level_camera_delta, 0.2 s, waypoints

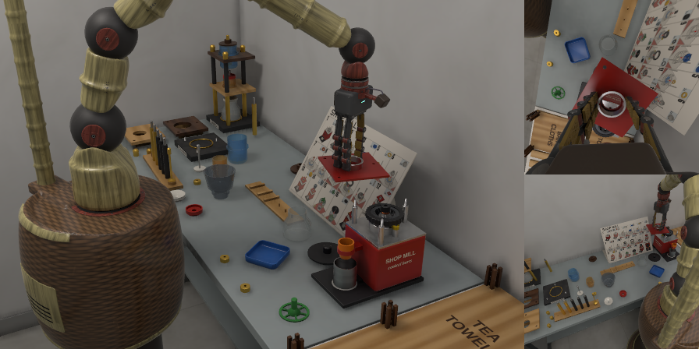R 207 623 1399, -1 100 1, 67 0 75, 56. Camera 907, -1 43 90, 100 2 0

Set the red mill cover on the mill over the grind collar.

R533508454500482499490
